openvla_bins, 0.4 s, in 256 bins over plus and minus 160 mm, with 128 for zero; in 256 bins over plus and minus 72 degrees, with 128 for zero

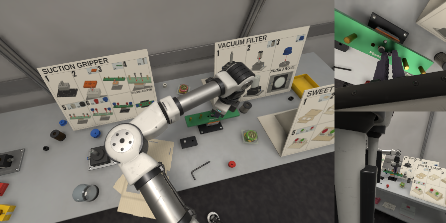R 215 9 628, 3 49 87, 59 -71 38, 9. Base. Camera 655, -4 -49 -87

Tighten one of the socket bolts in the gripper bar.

128 126 129 126 101 80 55 128 128 128
